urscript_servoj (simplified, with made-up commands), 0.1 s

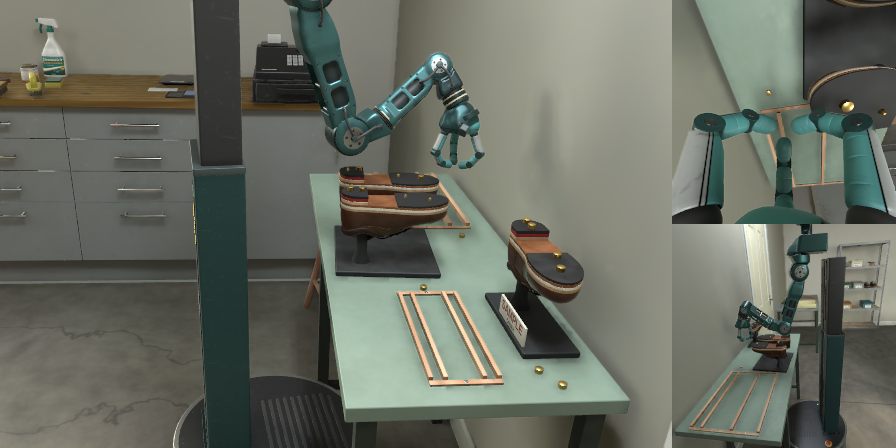R joints -5 12 119 -30 -102 -140, 457 -14 200, 2 3 -100, -67 74 1, 20, tips 0 -19 137, 16 9 136, -16 9 137. Torso joints 778. Base. Camera -193 -1381 657, 23 89 -39, 97 -24 3
servoj([-0.0951, 0.2119, 2.0764, -0.5257, -1.7795, -2.4490])
rq_move(220)
set_thumb([0.000, -0.019, 0.137])
set_index([0.016, 0.009, 0.136])
set_middle([-0.016, 0.009, 0.137])
set_torso([0.778])
set_base([0.000, 0.000, 0.0000])

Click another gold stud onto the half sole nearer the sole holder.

servoj([-0.1101, 0.2855, 1.8353, -0.5727, -1.6738, -2.3063])
set_index([0.015, 0.008, 0.136])
